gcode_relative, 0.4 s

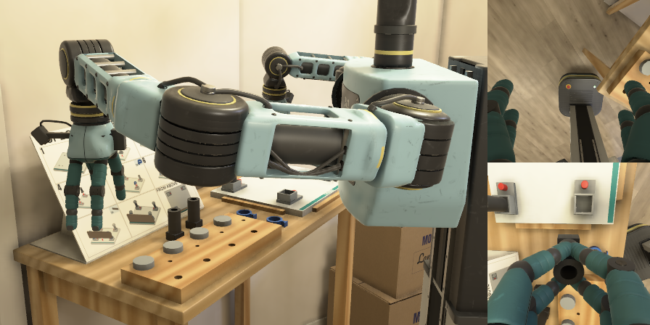R 253 -488 156, 5 -16 -99, -87 48 -12, 0, tips 20 -3 130, 19 6 131, -19 6 131, -19 -6 131. L 513 122 208, 0 0 -100, 0 -100 0, 112, tips 19 66 131, 19 -66 131, -19 -66 131, -19 66 131. Base. Camera 238 944 512, 6 -96 -27, -100 -6 0

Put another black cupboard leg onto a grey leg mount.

T1 G91 G1 X-34.3 Y-31.8 Z-44.9 A-1.3 B-0.5 C0.1 S0.0
